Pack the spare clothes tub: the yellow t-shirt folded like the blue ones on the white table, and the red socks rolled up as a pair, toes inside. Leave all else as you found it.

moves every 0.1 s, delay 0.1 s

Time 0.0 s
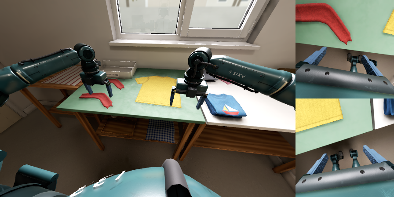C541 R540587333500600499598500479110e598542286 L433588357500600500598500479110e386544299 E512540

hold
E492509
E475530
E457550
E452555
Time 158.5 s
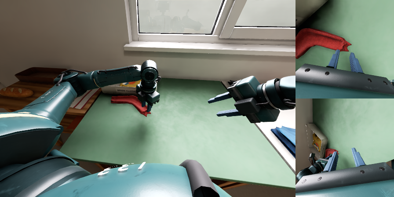C542 R557570310468582548553558438044e626549235 L495600338493600507565510425035e425558329 E522542

L500505502
L500505501
L500506501
L500506501501500500503
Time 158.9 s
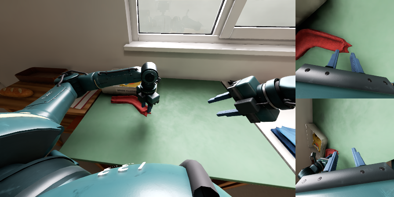C542 R557570310468582548553557438044e626549235 L495602339493600507565510425035e425559329 E522542

L500505501
L500505501
L500506501
L500506500
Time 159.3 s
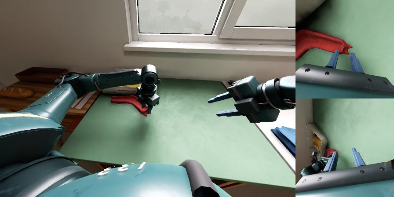C542 R557570310468582548553557438044e626549235 L495605339493599508565511425038e424560328 E522542

L500506500
L500506500
L500506500
L500505500
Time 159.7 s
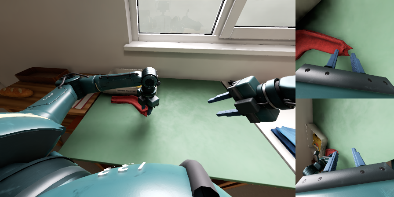C542 R557570310468582548553557438044e626549235 L495607339493599508565510425038e424561328 E522542

L500505500
L500506500
L500506500
L500504500
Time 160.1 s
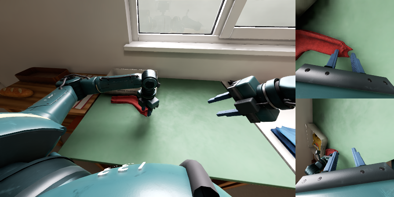C542 R557570310468582548553557438044e626549235 L495610339493599508565511425038e424562328 E522542

hold
hold
hold
L500501500
L500502501
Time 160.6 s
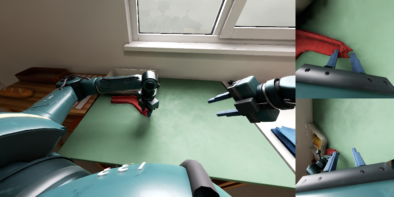C542 R557570310468582548553557438044e626549235 L495611339493599508565510425038e424562328 E522542

L499503501
L499503500
L500503500
hold
hold
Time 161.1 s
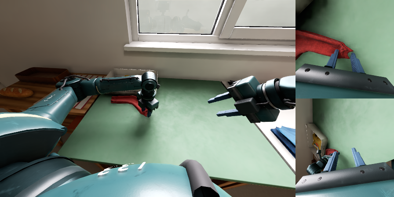C542 R557570310468582548553558438044e626549235 L495612339494599508565510425038e424563328 E522542

L499503500500500500495
hold
L498503501500500501492
L498502502
L498502502500500501494
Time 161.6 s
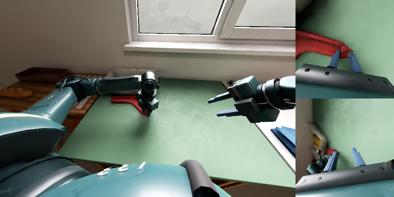C542 R557570310468582548553558438044e626549235 L495612340494599508565510425029e424563328 E522542

L497503502500500500500
L498502501500500500495
L498502502
L498503501499500500493
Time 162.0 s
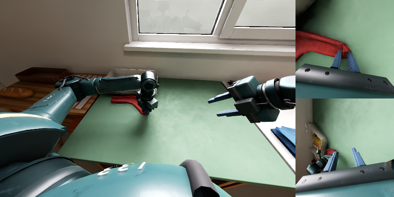C542 R557570310468582548553557438044e626549235 L494612340493599509565511425019e423563328 E522542

L498503502
L499503501499500500497
L498503501
L498503501500500500497
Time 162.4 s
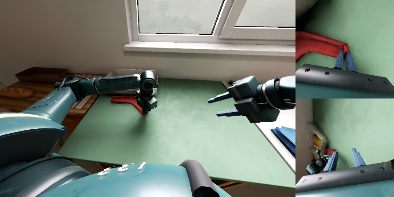C542 R557570310468582548553558438044e626549235 L494611341493599508565511425010e423562328 E522542

L498502501
L498502501
L498503502
L498502502
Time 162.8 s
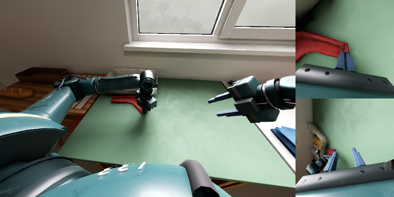C542 R557570310468582548553558438044e626549235 L493611342493599508565511425005e422562327 E522542

L498502502
hold
L498503501500500500495
hold
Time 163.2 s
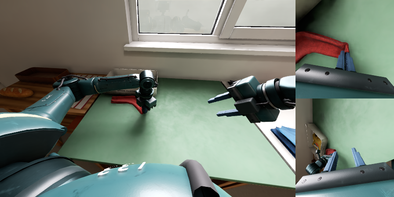C542 R557570310468582548553558438044e626549235 L493611342493599508565511425004e422562327 E522542

L499502501
hold
hold
L498498501
L496494502500499500500
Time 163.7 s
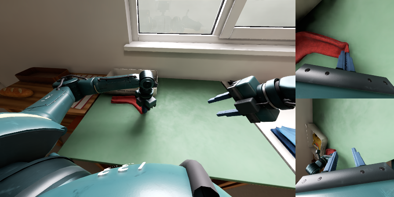C542 R557570310468582548553558438044e626549235 L493611342493599508565511425003e422562327 E522542

L496490503500498500500
L496488503
L496487504499498500500
L496486504
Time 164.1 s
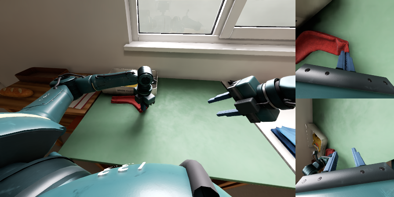C542 R557570310468582548553557438044e626549235 L491607343493599508566511426003e421561327 E522542

L496483504500498500500
L496482503500498500500
L496482503500498501500
L498481504500497501500e501485503
